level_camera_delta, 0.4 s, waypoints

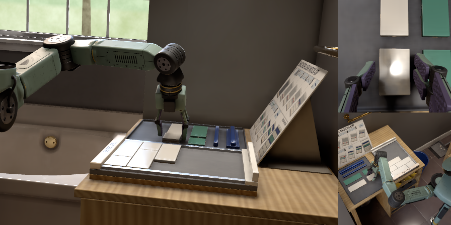R 31 324 1381, 9 91 40, 99 -5 -13, 61. Base. Camera 360, 1 19 98, 100 -7 0

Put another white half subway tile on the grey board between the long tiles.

R500500500500499500482
